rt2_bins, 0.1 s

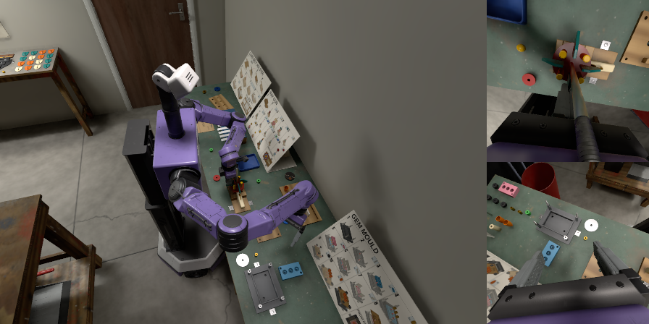R 433 -408 205, -40 -40 -83, -70 72 0, 94. L 258 -63 122, 0 0 -100, 15 -99 0, 4. Base. Camera 177 -778 1171, 13 62 -78, 99 -16 4

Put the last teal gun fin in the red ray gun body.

0 128 128 128 128 128 128 0 128 128 127 128 128 128 255 128 128 128
